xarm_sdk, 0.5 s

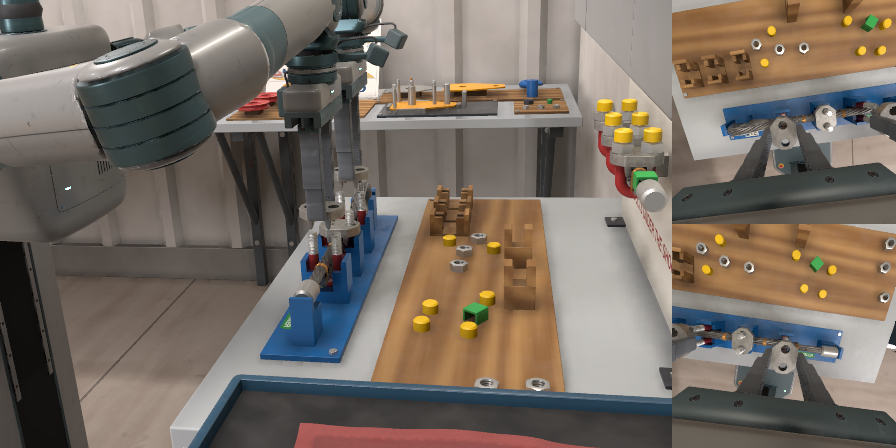R 522 -68 138, 0 0 -100, 5 -100 0, 45. L 514 122 140, 0 0 -100, 6 -100 0, 45. Camera 818 -1006 447, -27 91 -33, 96 26 -6
right.set_servo_cartesian([522.4, -68.0, 138.0, 179.9, 0.2, 3.1])
right.set_gripper_position(302)
left.set_servo_cartesian([514.5, 122.0, 139.6, 179.9, -0.2, 3.3])
left.set_gripper_position(302)

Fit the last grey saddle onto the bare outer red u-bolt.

right.set_servo_cartesian([524.1, -68.3, 101.7, 179.9, 0.1, 3.1])
right.set_gripper_position(235)
left.set_servo_cartesian([512.5, 121.5, 103.9, 180.0, -0.2, 3.3])
left.set_gripper_position(235)
